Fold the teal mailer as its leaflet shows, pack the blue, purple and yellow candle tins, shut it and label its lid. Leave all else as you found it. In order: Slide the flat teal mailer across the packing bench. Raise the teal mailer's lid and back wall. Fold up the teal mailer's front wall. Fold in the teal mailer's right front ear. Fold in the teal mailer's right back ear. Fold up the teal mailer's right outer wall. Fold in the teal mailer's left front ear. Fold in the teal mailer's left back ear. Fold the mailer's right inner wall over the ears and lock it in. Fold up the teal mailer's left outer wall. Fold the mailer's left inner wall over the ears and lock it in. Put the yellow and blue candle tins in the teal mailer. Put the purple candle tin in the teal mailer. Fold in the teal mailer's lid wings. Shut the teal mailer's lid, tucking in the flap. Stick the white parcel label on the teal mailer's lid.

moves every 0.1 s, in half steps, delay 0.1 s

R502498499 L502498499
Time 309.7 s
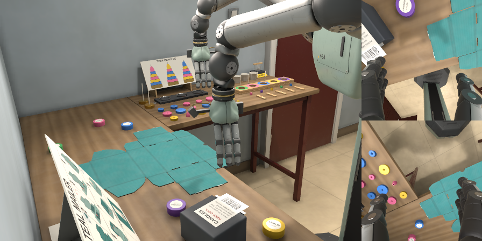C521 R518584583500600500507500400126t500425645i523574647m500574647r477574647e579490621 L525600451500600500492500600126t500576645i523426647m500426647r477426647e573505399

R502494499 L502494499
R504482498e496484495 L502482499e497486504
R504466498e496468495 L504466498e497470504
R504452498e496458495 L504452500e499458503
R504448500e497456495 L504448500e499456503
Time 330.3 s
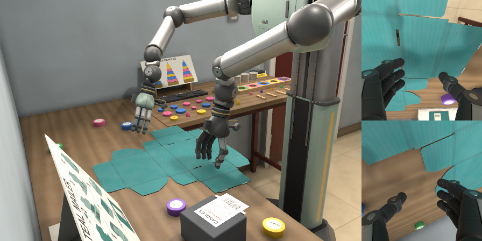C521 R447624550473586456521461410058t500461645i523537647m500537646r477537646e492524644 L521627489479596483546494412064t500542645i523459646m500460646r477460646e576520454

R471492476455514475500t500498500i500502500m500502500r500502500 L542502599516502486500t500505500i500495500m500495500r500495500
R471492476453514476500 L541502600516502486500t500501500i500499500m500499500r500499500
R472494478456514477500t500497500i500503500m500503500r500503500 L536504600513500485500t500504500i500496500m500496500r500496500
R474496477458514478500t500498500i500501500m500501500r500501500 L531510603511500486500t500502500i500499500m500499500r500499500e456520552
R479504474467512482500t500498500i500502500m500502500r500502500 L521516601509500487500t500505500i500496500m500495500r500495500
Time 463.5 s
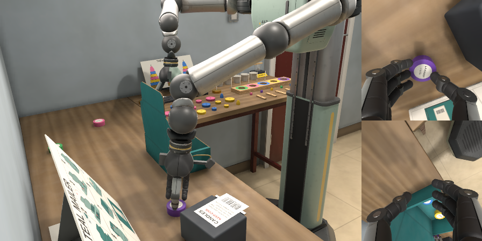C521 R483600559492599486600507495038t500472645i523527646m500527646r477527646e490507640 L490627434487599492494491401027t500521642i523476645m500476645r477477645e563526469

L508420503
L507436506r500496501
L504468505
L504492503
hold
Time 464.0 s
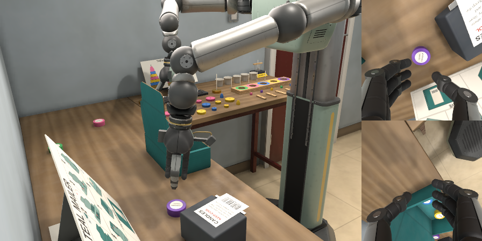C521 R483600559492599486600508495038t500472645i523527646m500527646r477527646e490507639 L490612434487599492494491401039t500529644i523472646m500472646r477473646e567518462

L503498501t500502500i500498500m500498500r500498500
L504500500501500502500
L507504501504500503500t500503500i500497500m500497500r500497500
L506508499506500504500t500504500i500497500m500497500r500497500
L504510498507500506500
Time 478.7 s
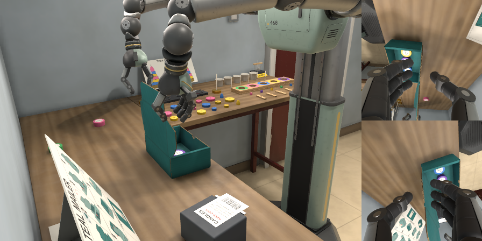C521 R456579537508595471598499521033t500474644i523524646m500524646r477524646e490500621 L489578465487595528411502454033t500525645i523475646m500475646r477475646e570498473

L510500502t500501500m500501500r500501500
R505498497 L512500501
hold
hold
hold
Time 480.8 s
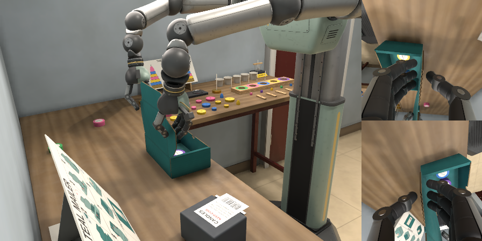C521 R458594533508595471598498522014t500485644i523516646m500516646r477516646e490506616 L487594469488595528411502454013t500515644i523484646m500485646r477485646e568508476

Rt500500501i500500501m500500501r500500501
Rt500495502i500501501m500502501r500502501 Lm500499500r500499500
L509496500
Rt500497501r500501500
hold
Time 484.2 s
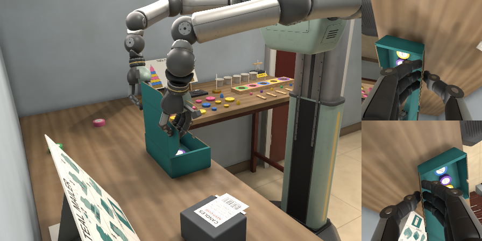C521 R460594533509594468600491501000t500492645i523507646m500508646r477508647e490509620 L490593471484595527424506436000t500508645i523493646m500493646r477492646e575508465

R519496498497538495500 L515498513505464496500
R519498498497538495500 L513498514505464497500
R518498496497538493500 L511498515506462499500
R518498496495538494500i500494498 L511498515506462499500
R517498494493538494500 L509500515508464498500
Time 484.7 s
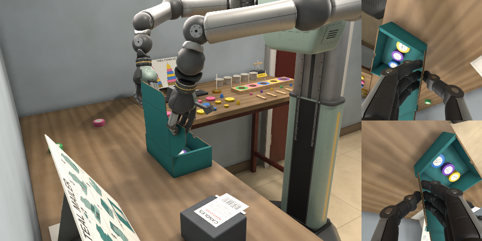C521 R464594533502593464593485466000t500492645i523506646m500508646r477508647e491513627 L492593473478594525450511414000t500508645i523494646m500493646r477492647e583512456

R517500494493536494500e501506513 L509500515509464500500
R516498492493536494500e503508512 L508500516509462500500
R516498492491538495500e503514512 L507500514509464500500
R515500491491538495500 L505500515508464503500
R515502491491536495500 L506502517508464503500t500485493i500505498r500511496
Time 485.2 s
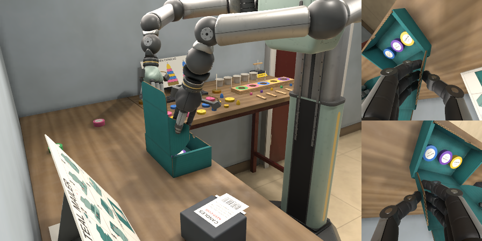C521 R467594531493591459575477437000t500492644i523507646m500508646r477508647e492515632 L494593476470593522482517403000t500508645i523494646m500493646r477491647e590517451

R515498491489538496500 L505498515510464502500
R514498491490536498500 L503500516511464504500
R514500491488534499500 L503500516509464505500
R516502492486532502500 L503500516509464505500
R525508501483522510500 L501500515509464505500
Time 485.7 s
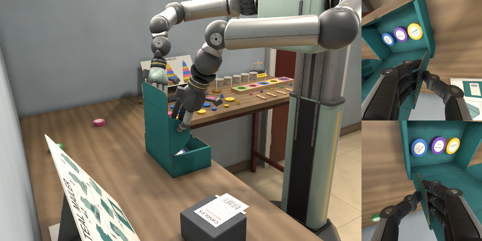C521 R470594529481587455550469419000t500492644i523507646m500508646r477508647e493519635 L494594480460590518514525404000t500508645i523493646m500493646r477492647e595523448

R533516509479512521500 L501500515508464507500
R536522516475504527500i500491496r500489495 L503500516507468510500
R537528518476498529500 L508500516506472513500
R536534516479494530500e529534553 L518510516501480522500
R534538515479494530500t500513494m500491496e529538544 L527516514495490531500
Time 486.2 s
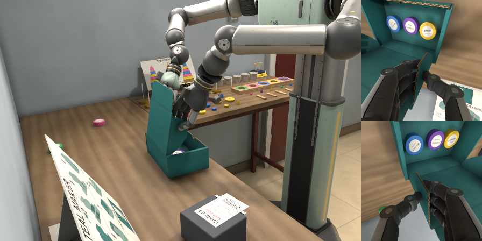C521 R477598531461571441550462422000t500493644i523508647m500508646r477508647e499527650 L495595484448585509539533414000t500508645i523492647m500492647r477493647e602530445

R533544513479494530500e528548531 L531522514494498534500
R528546513481494529500 L532522516494502534500
R520542515485494525500 L529524515491504533500
R514536511490494520500 L528528513491506533500
R508526507494496511500 L526532512494506534500i500508496m500509496r500509496
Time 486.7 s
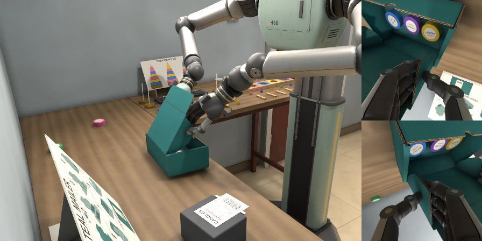C521 R482605534449548428562463431000t500493644i523508647m500509647r477509647e505538655 L502601487424565503528536411000t500509645i523492647m500492647r477493647e622543441

R504516503 L523532511493506532500
Rt500511495m500489495r500486494 L518526509493504528500
L511520506494504520500
L507512506496502511500
L504506503500502504500
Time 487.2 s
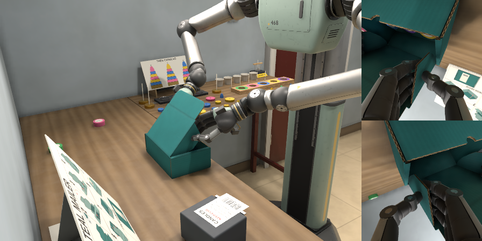C521 R483608534448545427564464432000t500493644i523508647m500509647r477509647e506539654 L506607489412547502516536408000t500508645i523492646m500492647r477492647e631550443

L502504504501502502500
hold
L503498501500500500500t500486494i500508497r500511495
hold
hold
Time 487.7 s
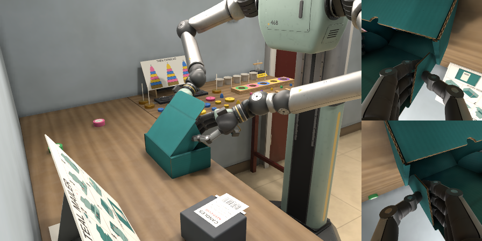C521 R483608534448545427565464433000t500493644i523507647m500508646r477509647e506539654 L507607489411545502516536408000t500508645i523492646m500492647r477491647e632551443

hold
L503498501500500500500
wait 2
Lr500512494
Lt500487494
Lt500494497i500504498m500505498r500506497
Lt500501500i500500501m500500501r500499500
Rt500511496m500490496 Li500499500m500499500
Lm500500499
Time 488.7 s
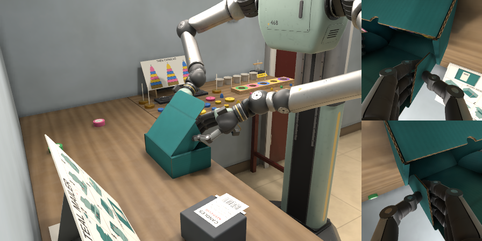C521 R483608534448545427565464432000t500493644i523507647m500508646r477509647e506539654 L507607489411546502516535408000t500509645i523492646m500491647r477491648e632551443

Lm500500499
Lt500501500i500499500m500499500r500500499
Lt500504500i500496500m500496500r500497500
Li500497500r500496500
Lt500504500m500498500r500497500
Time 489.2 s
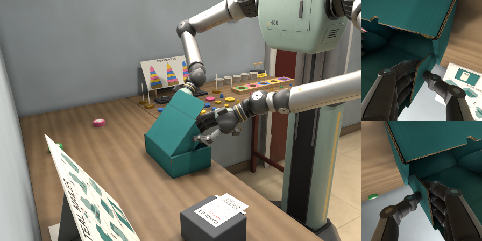C521 R483608534448545427565464432000t500492644i523507647m500508647r477509647e506539654 L507607489411546502516536408007t500512645i523488646m500488647r477487648e632551443

Lt500502500i500501500m500501500r500500499
L501502502t500505500i500498500m500498500r500497500
L499504503t500505500r500498500
L499504503501502502500i500497500r500499500
hold
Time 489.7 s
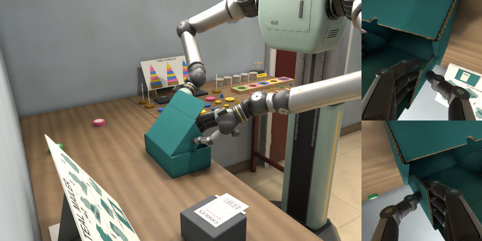C521 R483608534448545427565464432000t500492644i523507647m500508647r477509647e506539654 L506607489411545503515536408015t500518645i523486646m500485647r477485647e632551444

L511492506t500502500i500498500m500499500r500499499
L523478511t500499500
L533466518498500501500t500499500i500498500m500498499
R503500501500500500500 L541458521496502500500t500499500r500499500
Rt500510496i500491495r500487494 L540458519487512501500t500502500i500496500m500496500r500497500
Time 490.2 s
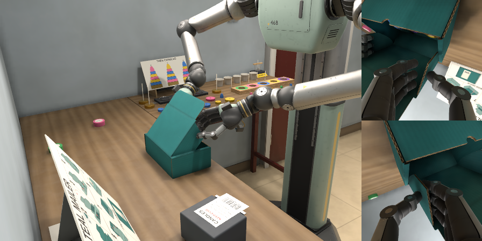C521 R483608534448545427565464432000t500492644i523507647m500508647r477509647e506539654 L511603492411545503515535408017t500519645i523484646m500484646r477484646e635550443

L535462514474524506500t500501500i500499500m500499500r500499500
L534468511464532508500t500504500i500496500m500497500r500496500
L533468509460538510500t500502500i500499500m500499500r500499500
L529468511460540508500t500503500i500497500m500496500r500496500
L526468512458538509500m500498500r500498500
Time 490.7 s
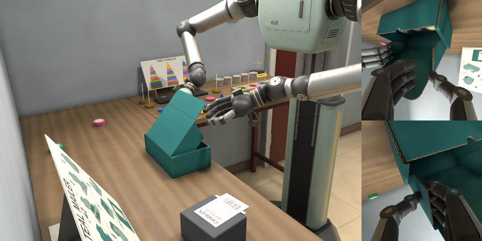C521 R483607534448545427565465432000t500492644i523507646m500508647r477509647e506539654 L522592496411542516484503401023t500521645i523480646m500481646r477481647e644541437

L513468523460538508500t500503500i500496500m500496500r500496500e499464487
L496468537460538508500t500505500i500495500m500495500r500495500e474468488
L482466546458538509500t500504500m500496500r500496500
L477466550460538508500i500498500
L476464553460538508500
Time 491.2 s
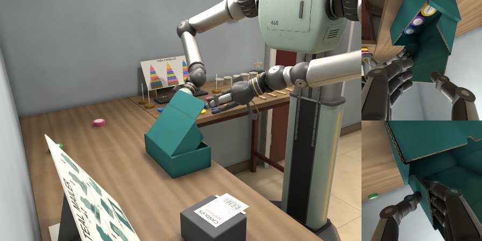C521 R483607534448545427565465432000t500492644i523507646m500508647r477509647e506539654 L520584506415544530453465419033t500526645i523475647m500475646r477475647e638533435

L476464553460538508500
L476464553460538508500
L476464551460538508500
L475476541463532506500t500499500i500501500m500501500r500501500
L473492526473524504500i500501500m500500501
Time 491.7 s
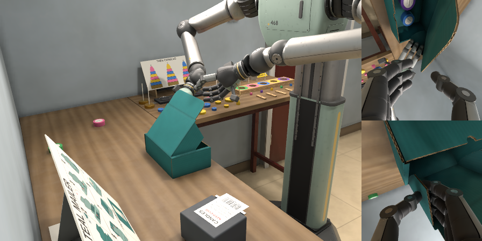C521 R483607534448545427565465432000t500492644i523507646m500508647r477509647e506539654 L513576519424551540436437457034t500526645i523475647m500475646r477475647e621525436

L476510509486514502500t500497500i500503500m500503500r500503500
L478522495t500496499i500502500m500502500e479502508
L481526489t500499500m500502500r500501500
L486522489t500496500i500504500m500505500r500504500
L488520493t500496500i500505500m500505500r500505500
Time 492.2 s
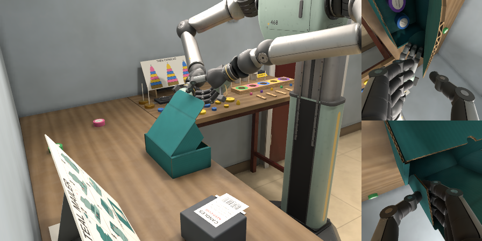C521 R483607534448545427565465432000t500492644i523507646m500508647r477509647e506539654 L507580519426553541434433466029t500524645i523478646m500477647r477477647e615525438

L486518493t500496500i500505500m500506500r500505500
L489514494t500496500i500505500m500506500r500505500
Rt500509496m500490495 L496508495t500496500i500505500m500505500r500505500
Rt500504498i500496498m500495498r500494497 L498504496t500496500i500505500m500506500r500505500
Rt500499500i500501500m500501500r500500501 Lt500496500i500505500r500505500
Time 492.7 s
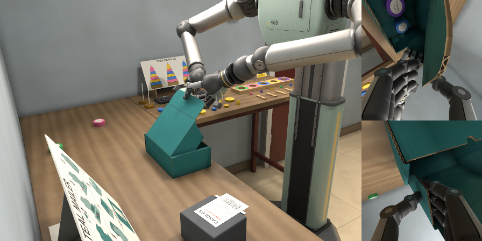C521 R483607534448545427565465432000t500492644i523507646m500508647r477509647e506539654 L504584518426553541434433465014t500517645i523486647m500486647r477486647e614527439

Rr500501500 Lt500496500
Ri500501500m500501500 Lt500498499i500500499m500501499r500501499
Rt500499500i500501500r500500499 Lt500495498i500502499m500503499r500502499
Rt500498500i500502500m500501500r500501499 L504498500t500490496i500504498m500505498r500504498
Rt500497500i500502500m500502500r500502500 Lt500489495i500505498m500506498r500505498
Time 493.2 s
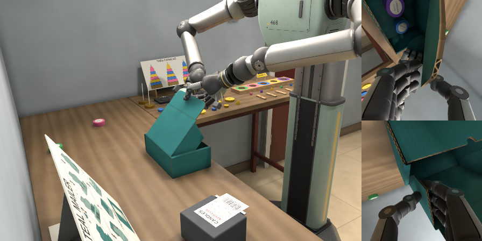C521 R483608535449545427565464432003t500490645i523509647m500510647r477512648e506539654 L504584518426553541434434465004t500512644i523490646m500491646r477490646e614527439

Lt500490495i500504498
Rt500498500r500501499 Lt500494498i500503500m500504499
Rt500499500m500500499r500500499 Lr500503499
Rt500496500i500503500m500503500r500503499 Lt500493497i500503499m500505498r500505499
Rr500501499 Lt500492497i500503499m500506498
Ri500503500m500502500 Lt500491496i500504498
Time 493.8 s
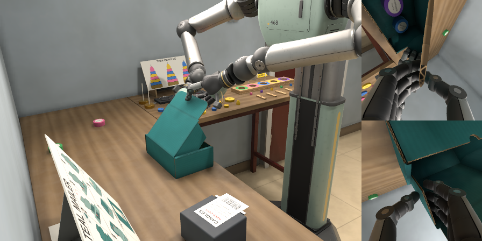C521 R483608534449545427565464433010t500485645i523513647m500514647r477515647e506539654 L504584518426553541434434465000t500509643i523493645m500493645r477492645e614527439

Rt500499500r500499500 Li500504499m500506498r500505498
Rt500498500i500502500m500501500r500501500
hold
hold
Ri500501500m500501500
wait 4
L500500500
R501498502 L496500500
hold
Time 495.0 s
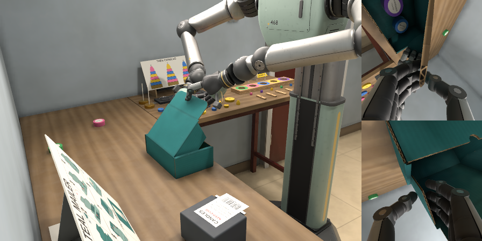C521 R483608534449545427565464433015t500483645i523516647m500515647r477516646e506539654 L504584518426553541434433465000t500509643i523493645m500493646r477492645e614527439

hold
R503498501
R512490503
R522478509
R532468516
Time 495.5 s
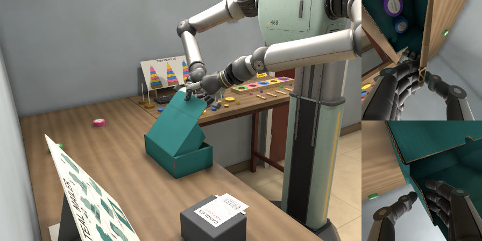C521 R485606536449545427565464432015t500483645i523516647m500515647r477516646e506538656 L504584518426553541434434465000t500509643i523493645m500493646r477493645e613527439

R536462521503496501500t500498500i500502500m500502500r500502500
R524470528512488503500 Li500505498
R505482533525478506500
R489490538534470506500t500496500i500503500m500503500r500503500
R480498542539464508500t500498500i500502500m500502500r500501500 L500498500499500503500
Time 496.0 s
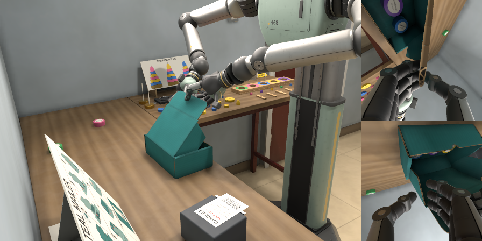C521 R489600543457555428575477438019t500481645i523518647m500518647r477518647e508527665 L504584518426553541434433465000t500509643i523494645m500493646r477493645e613527439

R476500542541462507500t500495500i500505500m500505500r500504500 L500498500495500509500
R471496533543462506500t500498500i500502500m500502500r500501500 L499496498493500512500
R461488512543464506500t500496500i500504500m500504500r500504500 L499496498494500511500
R455482488541462507500t500499500i500501500m500501500r500502500 L499496498495500509500
R448478474540460505500t500496500i500504500m500504500r500505500 L501498497496500506500
